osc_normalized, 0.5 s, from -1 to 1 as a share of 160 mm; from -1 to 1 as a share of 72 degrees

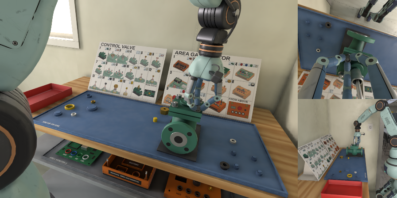R 376 -234 1024, 0 1 -100, 21 98 1, 13, tips 0 -14 146, 14 8 146, -12 7 146. Base. Camera -106 -242 1238, 86 30 -41, 36 -93 6

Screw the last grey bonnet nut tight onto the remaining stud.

[0.000, 0.001, 0.002, 0.000, 0.001, -0.568, 1.00, 0.000, 0.013, -0.007, -0.016, -0.003, -0.007, 0.009, -0.008, -0.005, 0.000, 0.000, 0.000]
